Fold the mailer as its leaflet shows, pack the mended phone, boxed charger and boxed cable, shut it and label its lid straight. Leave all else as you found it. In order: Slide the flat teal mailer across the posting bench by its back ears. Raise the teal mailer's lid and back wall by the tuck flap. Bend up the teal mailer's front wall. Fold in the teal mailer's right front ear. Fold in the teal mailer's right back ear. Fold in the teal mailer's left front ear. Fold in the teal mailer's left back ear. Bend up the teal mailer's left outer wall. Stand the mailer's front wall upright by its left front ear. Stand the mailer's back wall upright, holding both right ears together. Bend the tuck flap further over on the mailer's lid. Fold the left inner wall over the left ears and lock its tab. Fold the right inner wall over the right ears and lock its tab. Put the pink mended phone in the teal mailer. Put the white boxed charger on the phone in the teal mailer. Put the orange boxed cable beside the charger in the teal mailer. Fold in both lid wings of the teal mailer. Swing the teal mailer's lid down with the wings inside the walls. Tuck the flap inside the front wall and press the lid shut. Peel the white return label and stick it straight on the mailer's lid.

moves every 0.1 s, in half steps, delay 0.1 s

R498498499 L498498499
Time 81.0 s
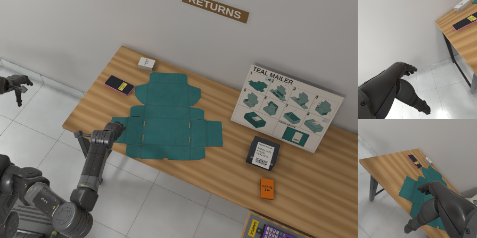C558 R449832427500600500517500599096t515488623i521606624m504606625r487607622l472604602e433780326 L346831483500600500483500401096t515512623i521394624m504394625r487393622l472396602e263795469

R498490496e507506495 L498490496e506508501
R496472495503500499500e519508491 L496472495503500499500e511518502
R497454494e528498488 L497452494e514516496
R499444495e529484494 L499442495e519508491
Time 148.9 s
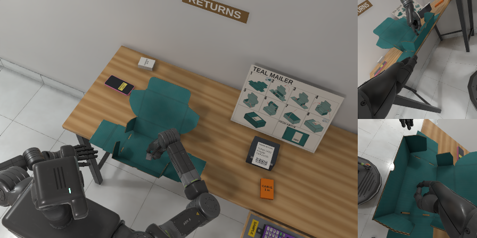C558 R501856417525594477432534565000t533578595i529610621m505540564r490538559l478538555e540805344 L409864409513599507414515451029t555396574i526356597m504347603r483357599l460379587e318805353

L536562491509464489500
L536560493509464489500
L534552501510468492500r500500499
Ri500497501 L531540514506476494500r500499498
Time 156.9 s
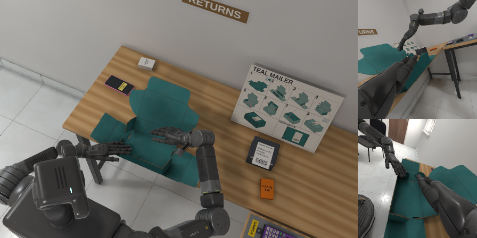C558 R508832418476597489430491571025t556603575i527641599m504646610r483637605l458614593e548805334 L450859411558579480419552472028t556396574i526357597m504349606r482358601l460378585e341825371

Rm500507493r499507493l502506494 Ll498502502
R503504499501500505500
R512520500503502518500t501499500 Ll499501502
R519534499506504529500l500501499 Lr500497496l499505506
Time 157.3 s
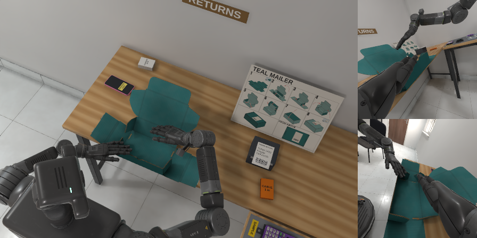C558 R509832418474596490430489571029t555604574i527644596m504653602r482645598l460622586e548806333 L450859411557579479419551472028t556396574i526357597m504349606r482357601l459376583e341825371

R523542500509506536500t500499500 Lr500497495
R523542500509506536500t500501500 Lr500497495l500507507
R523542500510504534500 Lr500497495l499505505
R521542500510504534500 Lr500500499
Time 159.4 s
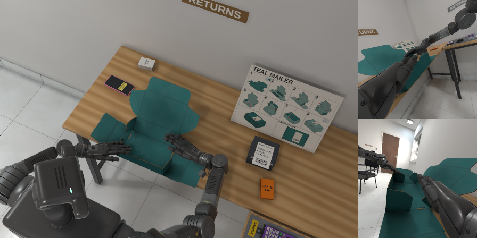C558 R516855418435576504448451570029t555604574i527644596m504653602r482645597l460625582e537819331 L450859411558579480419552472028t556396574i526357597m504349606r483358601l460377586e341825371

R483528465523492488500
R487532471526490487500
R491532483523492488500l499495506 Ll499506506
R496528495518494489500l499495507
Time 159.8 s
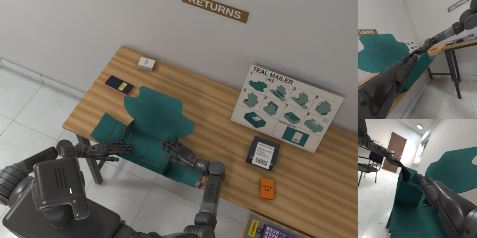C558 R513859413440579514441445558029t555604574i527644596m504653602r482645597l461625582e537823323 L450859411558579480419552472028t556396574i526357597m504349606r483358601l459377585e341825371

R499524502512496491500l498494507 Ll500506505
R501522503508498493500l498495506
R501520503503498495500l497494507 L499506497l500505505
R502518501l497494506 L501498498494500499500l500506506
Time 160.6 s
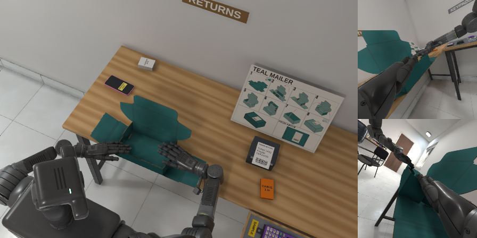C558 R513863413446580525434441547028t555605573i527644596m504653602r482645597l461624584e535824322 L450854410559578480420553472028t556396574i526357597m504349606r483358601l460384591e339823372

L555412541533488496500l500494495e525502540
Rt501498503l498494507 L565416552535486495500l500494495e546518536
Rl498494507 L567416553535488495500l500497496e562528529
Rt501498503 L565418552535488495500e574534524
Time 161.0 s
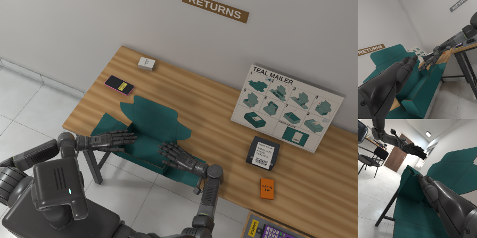C558 R513863413446580525434441547029t555605574i527644596m504653602r482645597l460623584e536825322 L459836417562579500423560477028t556396574i526357597m504349606r483358601l460379587e342823380

L565420554535488495500e584534526
Rt501498503 L566426557531488495500l500501501
L572434563525490496500l499498497
Rt501498502l498493507 L576446568515494497500
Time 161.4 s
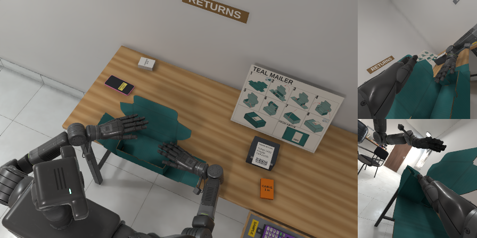C558 R513862413446580525434441546029t556604575i527644596m504653602r482645597l460624585e536824322 L472820428563574523427567486028t556396574i526357597m504349606r483358601l461380589e358829386

Rt501498503 L580456572510498499500
Rt501498502 L583462576
Rl498494505 L573470566
Rt500498503 L542482539
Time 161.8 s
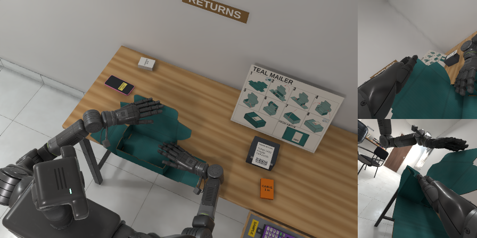C558 R513862413446580525434441546030t556604575i527644596m504653602r482645597l460623586e536824322 L488810442563571531427568490028t556396574i526357597m504349606r483358601l460380588e377826398

Rt501498502
Rt500499502 L499502502
hold
Rt500499503
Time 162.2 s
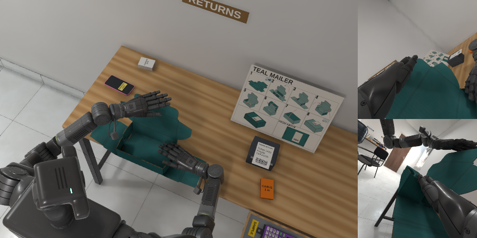C558 R514863413446580525434441547030t556604574i527644596m504653602r482645597l460622585e536824322 L493808447563571531427568490028t556396574i526357597m504349606r483358601l460380588e382824401

Rl497495505 L495514493
L491530481500498500500
Rt501498503 L482536467504498498500
Rl498495506 L479528457507498495500m500497497
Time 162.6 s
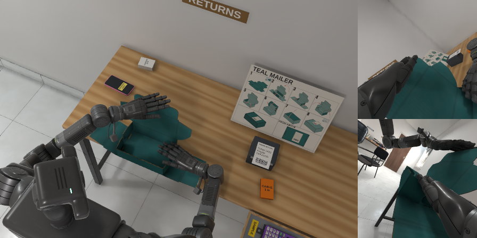C558 R514863413445580525434441547029t556604574i527644596m504653602r482645597l460623585e536824322 L492811445563571531428568490028t556396574i526357597m504349606r483358601l460379588e381826399

L478538455511500497500m500498497r500498497l500499498
Rl498494507 L480548458511500497500m500498497r500498497
R499518502l498494506 L490558478515500495500r500498497l500500499
Rl499495506 L500568500518500492500m500500499r500498497l501503502
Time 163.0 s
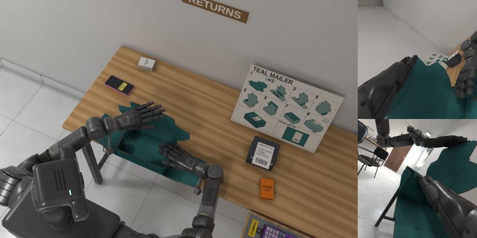C558 R514862413446580525434441547030t555604575i527644596m504653602r482645597l459623585e536824322 L488813436566565538431572497030t556396574i526357597m504347602r482356599l460376584e374831391

Rt502498501l499495505 L510574522522500490500r500498497l501503503
Rt502498501 L518564533524502486500r500498497l501503502
Rt501499501l499493508 L516558537526500487500r500497495l500499497
Rl499492508 L512554535522500490500r500497496l500498496
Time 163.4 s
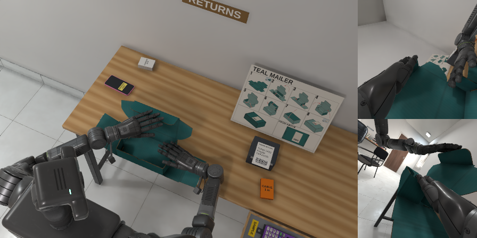C558 R514862414446580526434440546031t556603575i527644596m504653602r482645597l460624583e536824322 L489824438571552548437577510029t556396574i526357597m504347602r482356599l460379588e368829391

Rt501500500l499493507 L497518501505500499500r500498497l500498495
Rt499500500 L477468464484500507500l499498495
Rl499492507 L453434445472500512500r500499499l499498495e495562402
Rl498493506 L435424453471500513500r500499498l500499499e491546416
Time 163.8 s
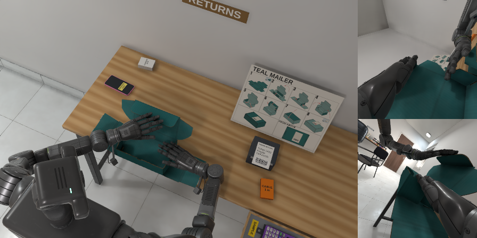C558 R514862414446580526434440546030t557603575i527644596m504653602r482645597l461624585e536824322 L489827438572548551439578514029t556396574i526357597m504347602r483356599l461377584e366828392

Rl497493505 L421446465473500514500l500499501e468516447
L415478471476500514500r499498497
Rt502499501l496495503 L409512473479500513500l500502503
Rt502499501l497494503 L405532472480502514500l500502502
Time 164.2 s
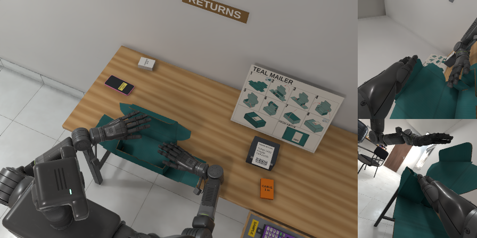C558 R514863413446580526434440546029t555604574i527644596m504653602r482645597l461621586e535824322 L473816428567562541432573500030t556396574i526357597m504347602r483357600l460375583e360833379

Rt501499502l497495504 L403542471480502514500
Rt499499502 L403544471480502514500
Rt499499503 L405544472480500514500e393422472
Rl498497503 L404544474480500514500e398406477
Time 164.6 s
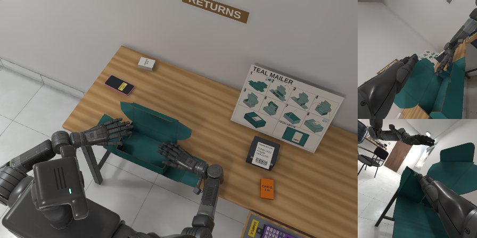C558 R513863413446580525434441547029t556604573i527644596m504653602r482645597l460621585e535824322 L453824421561573531425566491030t556396574i526357597m504347602r482357600l460377585e338822373

Rl498496505 L404544474480500514500e403386487
Rt500498503l498497504 L404546474480502514500e410362503
Rt501498503l499495505 L412546476480498514500e432372502
Rt500498503l499494506 L423548481482490515500e458424473
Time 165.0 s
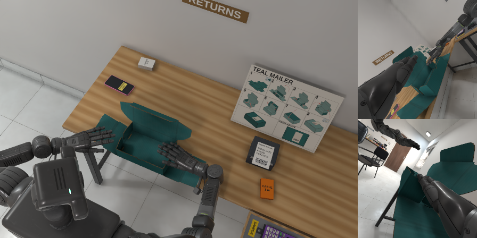C558 R513863413446580525434441547029t556604574i527644596m504653602r482645597l459622584e536825322 L433833415554582520420557483030t556396574i526357597m504347601r482357600l460377585e318800370

Rl499495505 L434552482484484516500e476474446
Rl499495505 L444554486486478515500e488516421
Rt500498503l499496505 L455554490491472516500
L463556492490466517500
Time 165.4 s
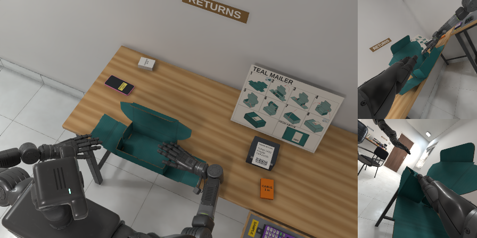C558 R513863413446580525434441547029t555604574i527644596m504653602r482645597l460622585e536824322 L419843410544588515417547469029t556396574i526357597m504347602r482357600l460377585e312791362

L469556494490464517500
Rt500498503l499495506 L472554493493464517500
L472554493493464517500
Rt500499503l499495505 L472552493493464517500
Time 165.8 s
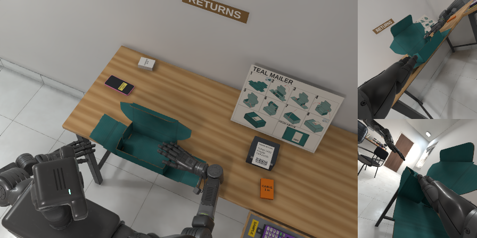C558 R513862413446580525434441547030t555604575i527644596m504653602r482645597l460623585e536825322 L411855408531593518423535447029t556396574i526357597m504347602r482357600l460377585e320808337

Rt499499502 L481538496496474511500
Rt500499502 L493516500
Rt498499503 L499504502499498502500
Rt497499503l498495505
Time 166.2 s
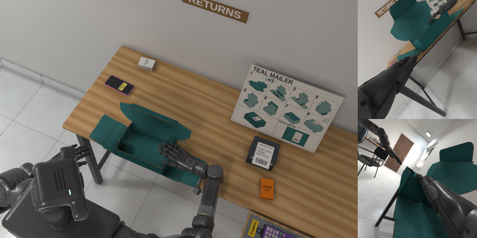C558 R513863413446580525434441547030t556604574i527644596m504653602r482645597l460622585e536825322 L406863407520596520432528433029t556396574i526357597m504347602r482357600l460377585e331816323

Rt499499503l498495506
Rt501498502 L503498502
Rl498495505
Rt501498503l498496504
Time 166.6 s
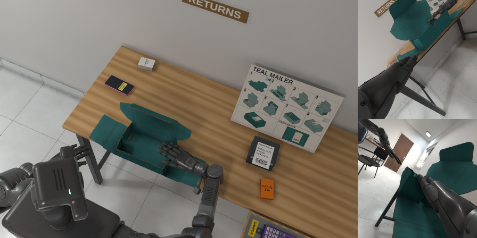C558 R513862413446580525434441547029t554604575i527644596m504653602r482645597l460623585e536825322 L406863407520596519432528433029t556396574i526357597m504347602r482357600l460377585e330816323

Rt502498502l498496504
Rl498495505
Rt501498503
Rt502498503 L504514509500498500500
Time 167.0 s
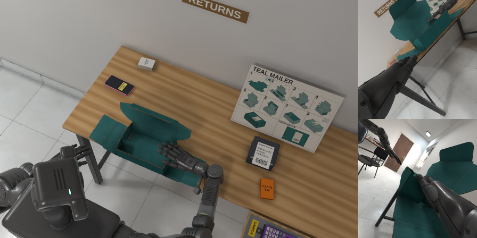C558 R513863413446580525434441547029t555604575i527644596m504653602r482645597l460623585e536825322 L406862407520596519432528433029t556396574i526357597m504347602r482357600l460377585e330816323

L506546525500492500500
Rt501497503 L512558539499488502500
L517540547
L522510550
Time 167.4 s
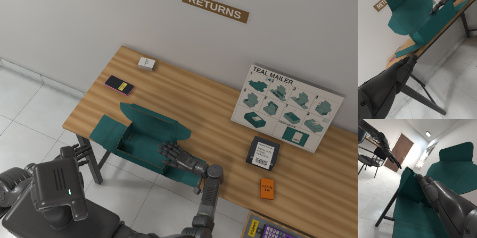C558 R513862413446580525434441547030t555604575i527644596m504653602r482645597l460623585e536824322 L407871412519596520435527429029t556396574i526357597m504347602r482357600l460377585e335821324

Rt503498502 L521494547
Rt504497502 L518478536498502503500e516520537
Rl497495505 L513454517494508506500e499506537
Rt501498502 L508440507494516506500
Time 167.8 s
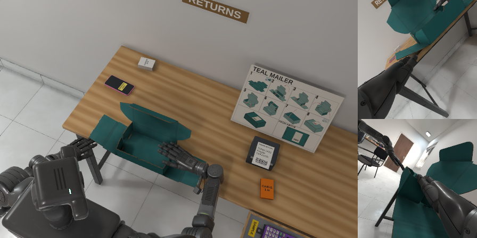C558 R513862413445580525434441547030t556603575i527644596m504653602r482645597l460623585e536824322 L411869420517597519434525429029t556396574i526357597m504347602r482357600l460377585e340827332

Rt503498502 L501448510494526506500
Rt504498502 L501462514496534502500
Rt502498502 L504470516497538501500
Rt498499502l499496505 L512470516501538498500
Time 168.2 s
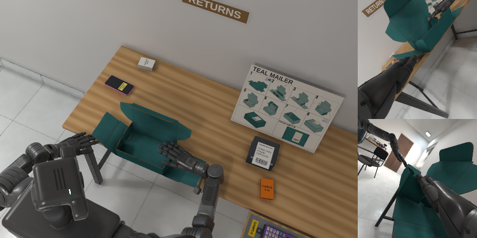C558 R513862413445580525435441547031t558603574i527644596m504653602r482645597l459623585e536824322 L411859422517598513421521442029t556396574i526357597m504347602r482357600l460377585e332822345

Rt499499502 L520468517502538497500
Rt498499502l500495505 L528468516501538494500i501500500
Rt495500503l499493508 L532474516501538494500
Rt499499502l499491508 L537482517502536492500
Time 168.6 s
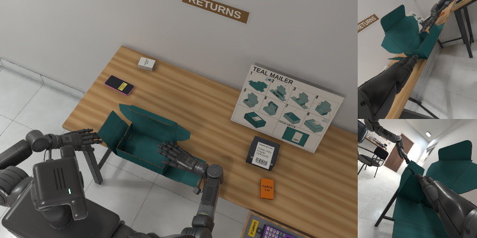C558 R513862413446580525434441546030t555603575i527644596m504653602r482645597l461624584e535824322 L415853424522597508409524466029t556396574i527357597m504347602r482357600l460377585e324813362

Rl497491508 L542490515502536489500m500499500
Rt502499501l497495504 L546498516501536487500
L553502517500536488500
Rt501499501 L547500523501532491500
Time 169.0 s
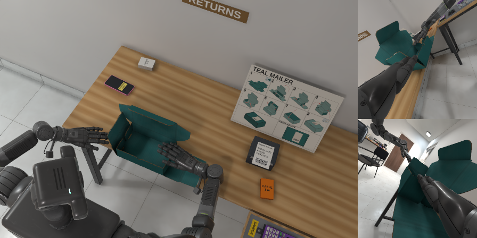C558 R513863413446580525434441547029t554604575i527644596m504653602r482645597l461621587e535824322 L423851427531595503406531490030t556396574i527357597m504346602r482357600l460377585e328813373

Rt502499501 L525488536500522496500
Rt503498501l497496504 L506480550501514498500m501499499
L498476555500510500500
Rt503498501 L499480546500508500500m501499498
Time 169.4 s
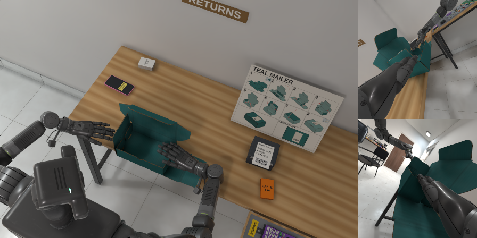C558 R513863413446580525434441547029t554605574i527644596m504653602r482645597l461623585e535824322 L428849435534594499406534504030t556396574i527357597m504346602r482357600l460377585e336816382

Rl497496504 L501488526m500499498
Rt502498502 L502496508
Lm499500500
hold
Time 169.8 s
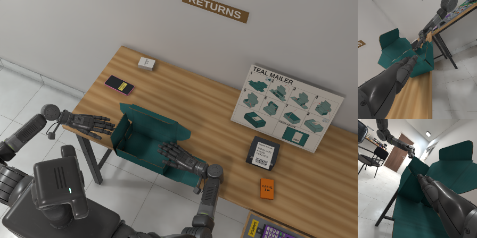C558 R513863413446580525434441547029t554604574i527644596m504653602r482645597l460623584e535824322 L427847439534594498406534507030t556396574i527357597m505346601r482357600l460377585e340816387

Rt503498502
Rl498495505 Lr500496495
Rt501498502 Lt509506503i499503504m500502502
Rt502498502l498495506 Lt522529518i497513514m500511510r501502502l501501502
Rl498495506 Lt516559537i495522520m500522517r502512511l503503504
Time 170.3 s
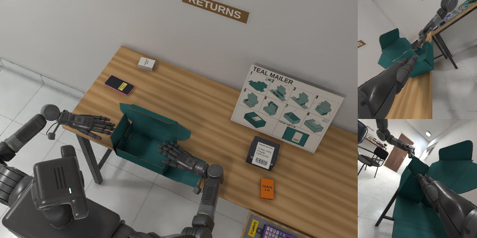C558 R513863413446580525434441547029t555604574i527644596m504653602r482645597l459623584e536824322 L427847439534594498406534506030t557397575i527357598m504347602r482355598l460377585e339816387

Lt485584546i495530521m500534519r504525518l507509510
Rt501498502l499493507 Lt446588534i497522513m500534514r504528516l510515514
Rt501498502 Lt448561515i499515507r503522510
Lt463531501i499507503m500515502r501511504l504507506
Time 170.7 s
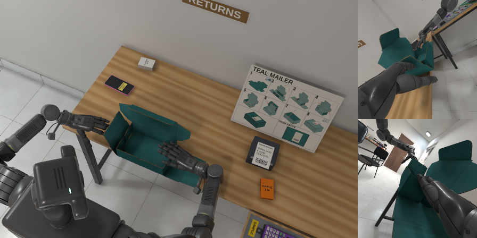C558 R513863413446580525434441547030t555604574i527644596m504653602r482645597l459624584e536824322 L427847439534594498406534506079t555478623i522387621m504381623r486379617l467385594e339816387

Rt503498501 Lt485514497m500509501r501507502l502505504
Lt492506498i500502501m500504500
Rl499495505 Lm500499500
Rt500499502 Lm500497500
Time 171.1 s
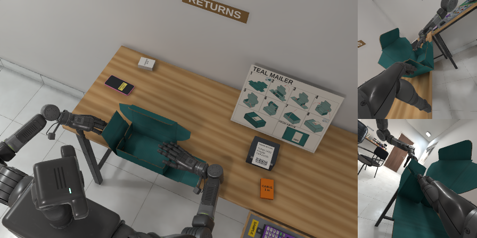C558 R513863413446580525434441547030t555604574i527644596m504653602r482645597l460622585e536824322 L427847439534594498406534506096t517511623i521393624m504397626r488393621l471394601e339816387

Rt502498502 L506496501501502498500t499494501i500509501m500505499r500505500l501504502
Rt501498502 L514492504502506492500t499488501i500515501m500511499r500510500l501508504
Rt500498503 L520490505502510485500t499485501i500515501m500511500r500512500l500508504
L524488507504510481500t500487500i500513500m500512500r500512500
